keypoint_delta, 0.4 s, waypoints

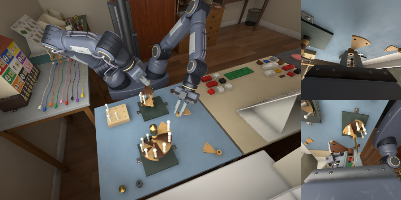R -58 392 486, 40 88 24, -52 0 85, 18. L 89 552 425, -38 80 -46, 77 0 -64, 18. Base. Camera 1363, -7 72 69, 100 9 0

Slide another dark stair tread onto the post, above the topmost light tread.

R519491528483500532495500498 L500500500486500511513500489
